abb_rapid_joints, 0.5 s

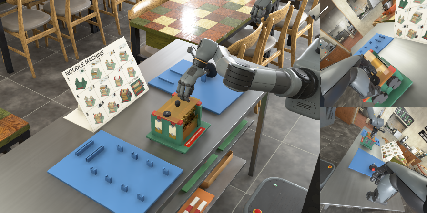R joints 131 110 -113 106 139 -80 -51, 468 -359 279, 0 -1 -100, 33 94 -1, 31, tips 17 23 123, 26 70 125, 6 70 125, -15 70 121. L joints 108 87 -105 129 82 -100 140, 499 319 167, 0 -3 -100, -14 -99 3, 33, tips 17 -22 124, 26 -72 125, 6 -71 125, -15 -72 121. Torso joints 576. Base. Camera -263 1582 1172, 47 -66 -59, -81 -58 0
T_ROB_R: MoveAbsJ [130.9,109.7,-113.1,105.7,138.7,-79.7,-51.4], vmax, fine, tool0;
T_ROB_R: g_MoveTo 30.6;
T_ROB_R: Set_thumb [16.7,23.2,123.3];
T_ROB_R: Set_index [25.7,70.4,124.5];
T_ROB_R: Set_middle [5.6,70.3,124.7];
T_ROB_R: Set_ring [-14.7,70.4,121.2];
T_ROB_L: MoveAbsJ [107.9,87.4,-105.0,129.1,82.4,-100.0,140.1], vmax, fine, tool0;
T_ROB_L: g_MoveTo 33.3;
T_ROB_L: Set_thumb [16.7,-21.9,123.6];
T_ROB_L: Set_index [25.8,-72.0,124.9];
T_ROB_L: Set_middle [5.6,-71.5,124.9];
T_ROB_L: Set_ring [-14.8,-72.1,121.2];
Set_torso [576.5];
Set_base [0.0,0.0,0.0];

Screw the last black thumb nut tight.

T_ROB_R: MoveAbsJ [130.9,109.6,-113.0,105.8,138.7,-79.7,-51.2], vmax, fine, tool0;
T_ROB_R: Set_thumb [16.7,23.4,123.3];
T_ROB_R: Set_index [25.7,70.5,124.0];
T_ROB_R: Set_middle [5.6,69.9,124.7];
T_ROB_R: Set_ring [-14.6,69.9,121.2];
T_ROB_L: MoveAbsJ [106.9,86.5,-104.4,128.5,82.5,-100.8,141.2], vmax, fine, tool0;
T_ROB_L: g_MoveTo 7.2;
T_ROB_L: Set_thumb [18.4,-42.3,118.8];
T_ROB_L: Set_index [24.4,-58.8,122.5];
T_ROB_L: Set_middle [5.6,-63.2,122.8];
T_ROB_L: Set_ring [-14.5,-62.7,121.2];
Set_base [0.1,0.0,0.0];
